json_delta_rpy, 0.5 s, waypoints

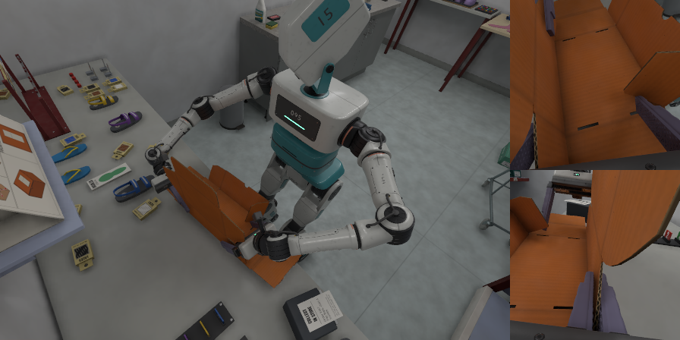R 577 -94 874, 3 95 -30, 100 -3 -1, 6. L 500 115 876, -2 -66 -75, -100 4 -1, 120. Base. Camera 777 431 1730, -47 -45 -76, -74 67 6

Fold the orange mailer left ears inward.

{"right": {"position": {"x": 0.8, "y": 7.3, "z": -10.0}, "rotation": {"roll": -1.6, "pitch": -0.1, "yaw": -1.0}, "grip": 0.00}, "left": {"position": {"x": -3.9, "y": 54.5, "z": 53.5}, "rotation": {"roll": 1.4, "pitch": -10.8, "yaw": -12.7}, "grip": 0.58}, "base": {"forward": 0.0, "left": -0.1, "turn_left": 0.0}}
